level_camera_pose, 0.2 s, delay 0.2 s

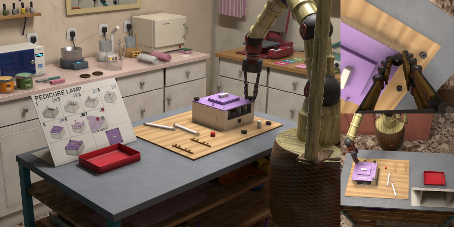R 390 701 2397, -1 100 1, 96 1 -28, 25. Base. Camera 844, 0 31 95, 100 0 0
R597675849499600501596501472025 B500500500

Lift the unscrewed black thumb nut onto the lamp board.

R598673849499600501596501472019
